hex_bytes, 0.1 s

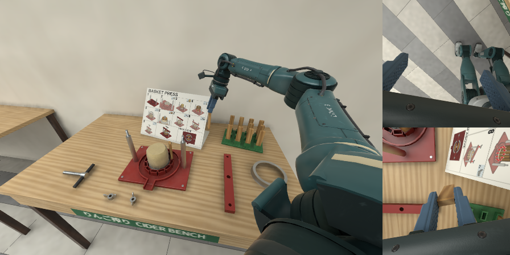R 89 295 598, -26 97 -1, -4 0 100, 24. L -459 159 -3, 1 100 0, 89 -1 45, 110. Base. Head -35 34. Camera 551, 0 56 83, 100 0 0

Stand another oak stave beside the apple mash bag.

88A7C183786A804673E43800800800800800800000800800800800800
